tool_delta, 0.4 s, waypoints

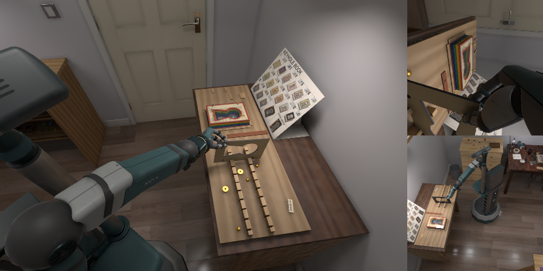R 69 634 479, 76 64 13, -14 -3 99, 0, tips 15 39 124, 24 53 126, 6 53 125. Base. Camera 811, -1 77 63, 100 2 0

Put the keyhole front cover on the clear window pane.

R449503459500500500500t502520492i497489496m499492496
